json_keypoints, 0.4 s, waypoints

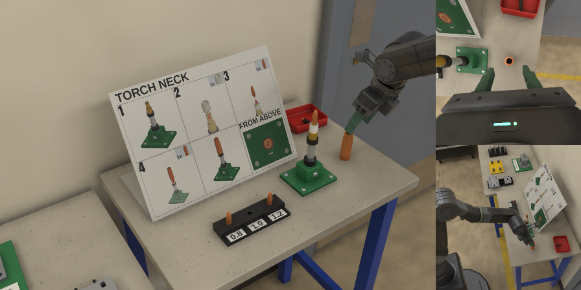R 620 -47 942, 36 0 -93, -3 -100 -1, 59. Camera 157 820 1574, 60 -53 -60, -68 -73 -3
{"arm": {"points": [577.1, -47.8, 1054.1, 620.8, -7.8, 942.5, 618.6, -87.0, 941.4]}}

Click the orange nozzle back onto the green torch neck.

{"arm": {"points": [576.9, -50.8, 1030.6, 620.5, -10.3, 919.1, 622.1, -89.4, 919.1]}}
